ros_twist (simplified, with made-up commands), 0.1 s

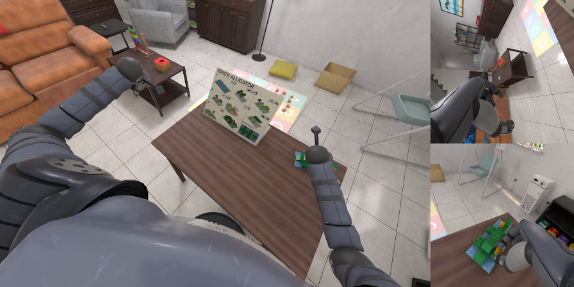R 576 -289 110, 36 12 -93, 29 -96 -1, 4, tips 15 33 124, 17 59 125, 6 45 63, -10 42 56, -22 42 51. L 513 561 301, -11 57 -82, -98 -19 0, 34, tips 15 -13 124, 15 -80 125, 6 -44 74, -10 -40 66, -21 -39 59. Base. Camera 115 26 731, 50 20 -84, 37 -93 0

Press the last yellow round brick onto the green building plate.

right_twist: {linear: {x: 0.061, y: -0.203, z: -0.007}, angular: {x: 0.02, y: 0.09, z: -0.53}}
right_gripper: {position: 0.000}
right_thumb: {thumb_x: 0.000, thumb_y: 0.000, thumb_z: 0.000}
right_index: {index_x: 0.000, index_y: 0.000, index_z: 0.000}
right_middle: {middle_x: 0.000, middle_y: 0.000, middle_z: 0.000}
right_ring: {ring_x: 0.000, ring_y: 0.000, ring_z: 0.000}
right_little: {little_x: 0.000, little_y: 0.000, little_z: 0.000}
left_twist: {linear: {x: 0.000, y: 0.000, z: 0.000}, angular: {x: 0.00, y: 0.00, z: 0.00}}
left_gripper: {position: 0.034}
left_thumb: {thumb_x: 0.000, thumb_y: 0.000, thumb_z: 0.000}
left_index: {index_x: 0.000, index_y: 0.000, index_z: 0.000}
left_middle: {middle_x: 0.000, middle_y: 0.000, middle_z: 0.000}
left_ring: {ring_x: 0.000, ring_y: 0.000, ring_z: 0.000}
left_little: {little_x: 0.000, little_y: 0.000, little_z: 0.000}
cmd_vel: {linear: {x: 0.000, y: 0.000}, angular: {z: 0.00}}
